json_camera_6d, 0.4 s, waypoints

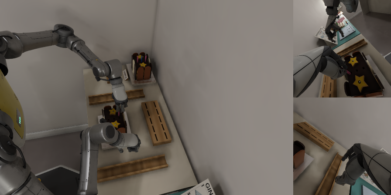R -83 244 995, -8 65 76, 97 -14 22, 38, tips 12 13 134, 16 88 135, 7 47 80, -11 43 71. L -152 63 1138, -7 67 74, -44 -68 58, 0, tips 17 -43 134, 26 -56 135, 7 -57 136, -11 -45 64. Base. Camera 1105, 8 -65 -75
{"right": {"position": [-0.083, 0.244, 0.995], "rotation": [-0.245, -0.747, 0.618, 0.967, -0.138, 0.216], "gripper": 0.038, "thumb": [0.012, 0.013, 0.134], "index": [0.016, 0.088, 0.135], "middle": [0.007, 0.047, 0.080], "ring": [-0.011, 0.043, 0.071]}, "left": {"position": [-0.152, 0.063, 1.138], "rotation": [-0.897, 0.282, -0.341, -0.437, -0.684, 0.584], "gripper": 0.000, "thumb": [0.017, -0.043, 0.134], "index": [0.026, -0.056, 0.135], "middle": [0.007, -0.057, 0.136], "ring": [-0.011, -0.045, 0.064]}, "base": [0.000, 0.000, 0.000]}

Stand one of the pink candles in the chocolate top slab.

{"right": {"position": [-0.083, 0.243, 0.996], "rotation": [-0.245, -0.747, 0.618, 0.967, -0.138, 0.215], "gripper": 0.038, "thumb": [0.013, 0.013, 0.134], "index": [0.016, 0.089, 0.135], "middle": [0.006, 0.047, 0.080], "ring": [-0.011, 0.044, 0.071]}, "left": {"position": [-0.151, 0.071, 1.134], "rotation": [-0.896, 0.283, -0.342, -0.439, -0.681, 0.586], "gripper": 0.000, "thumb": [0.018, -0.048, 0.133], "index": [0.025, -0.053, 0.134], "middle": [0.007, -0.054, 0.134], "ring": [-0.011, -0.045, 0.064]}, "base": [0.000, 0.000, 0.000]}
